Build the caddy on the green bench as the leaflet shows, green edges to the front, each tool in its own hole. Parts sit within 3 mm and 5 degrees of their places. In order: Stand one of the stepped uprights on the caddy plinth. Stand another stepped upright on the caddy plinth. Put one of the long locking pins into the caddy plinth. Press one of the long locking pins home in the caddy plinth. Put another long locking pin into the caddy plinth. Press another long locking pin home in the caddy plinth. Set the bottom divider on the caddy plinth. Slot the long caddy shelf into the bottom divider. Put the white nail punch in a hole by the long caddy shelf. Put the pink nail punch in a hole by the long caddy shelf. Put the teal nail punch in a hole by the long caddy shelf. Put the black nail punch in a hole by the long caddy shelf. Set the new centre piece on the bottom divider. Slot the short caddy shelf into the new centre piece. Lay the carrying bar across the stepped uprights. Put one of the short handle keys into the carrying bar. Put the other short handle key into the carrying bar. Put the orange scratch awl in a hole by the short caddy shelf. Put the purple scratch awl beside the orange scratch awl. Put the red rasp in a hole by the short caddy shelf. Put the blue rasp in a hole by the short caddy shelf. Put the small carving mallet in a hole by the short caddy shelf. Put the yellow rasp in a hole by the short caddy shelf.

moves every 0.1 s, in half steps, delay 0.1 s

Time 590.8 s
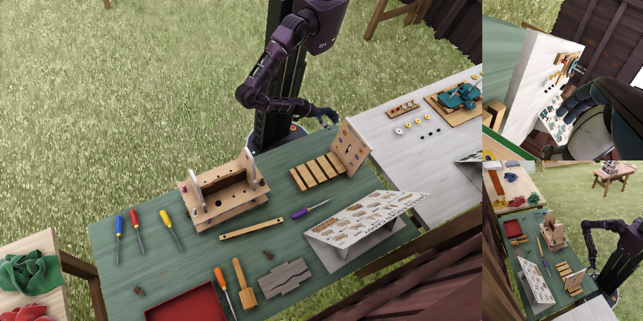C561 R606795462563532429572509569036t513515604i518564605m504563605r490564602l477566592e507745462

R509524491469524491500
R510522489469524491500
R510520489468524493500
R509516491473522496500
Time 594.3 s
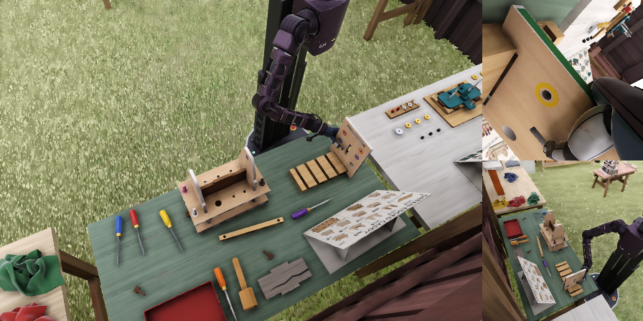C561 R618800435543499410588521542021t513522604i518555605m504555605r490554603l477557592e523757464

Rt500504500i500495500m500495500r500494500l500495500
Rt500504500i500495500m500495500r500494500l500495500
Rt500504500i500495500m500495500r500494499l500495500
Rt500499500i500495500m500495500r500495499l500495500
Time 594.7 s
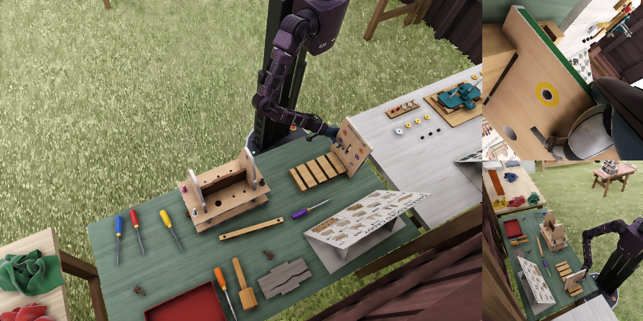C561 R618800435543499410588521542011t513525604i518550606m504549606r490546603l477551592e523757464

Rt500499500i500500499m500494500l500495500
Rt500509498i500495498m500498499r500498500l500494500
Rt502524492i499489496m500497497l500496500
Rt504535483i499483493m500493495
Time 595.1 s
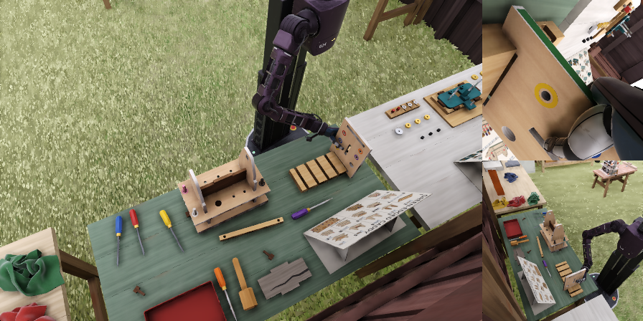C561 R618800435543499410588521542008t513525605i518548605m504545606r490542602l477544592e523757464

Rt504536480i499480490m500490494r501494497
Rt504535481i500479490m501489494l500499500
Ri502479490
R502490501
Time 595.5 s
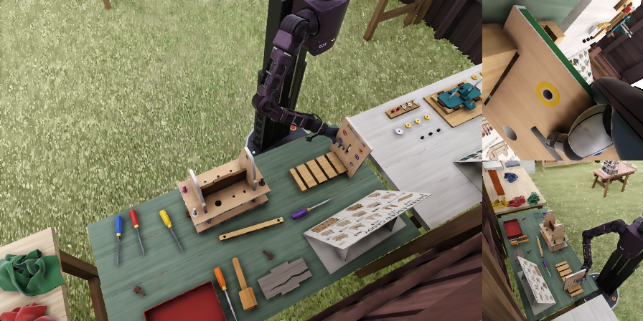C561 R618800435543499410588521542006t514528604i516547605m503545605r490543602l477543592e523757464

R502476501t503535481
R502462501
R501454503
R501454503
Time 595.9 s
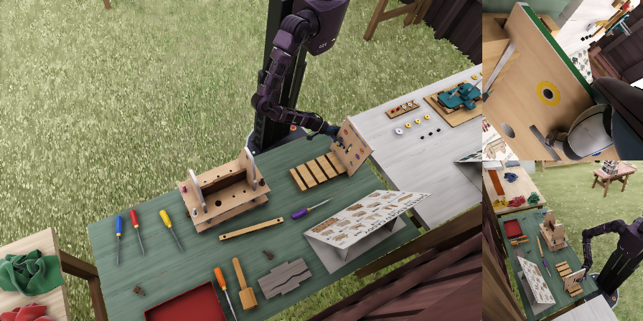C561 R618795435543499410588521542005t515528604i517547605m505545605r490542602l477542592e521755463

R502456501
R504466502
hold
Rt500534481
